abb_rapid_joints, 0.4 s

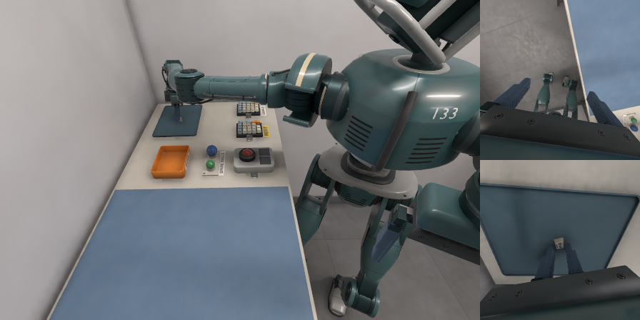R joints 84 70 105 61 95 81 91, -18 -780 27, 11 -8 -99, 68 73 2, 22. L joints 119 26 -92 96 -63 98 -108, 411 68 276, 0 0 -100, 0 -100 0, 110. Torso joints 372. Base. Camera 633 -68 586, -63 -39 -67, -50 87 -3
T_ROB_R: MoveAbsJ [84.4,69.9,105.4,60.9,94.6,81.0,91.1], vmax, fine, tool0;
T_ROB_R: g_MoveTo 22.0;
T_ROB_L: MoveAbsJ [118.8,25.6,-91.7,96.3,-62.9,97.6,-107.9], vmax, fine, tool0;
T_ROB_L: g_MoveTo 110.0;
Set_torso [372.3];
Set_base [0.0,0.0,0.0];

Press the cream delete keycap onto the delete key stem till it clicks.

T_ROB_R: MoveAbsJ [84.2,70.0,106.2,60.7,94.3,80.4,91.2], vmax, fine, tool0;
T_ROB_R: g_MoveTo 12.0;
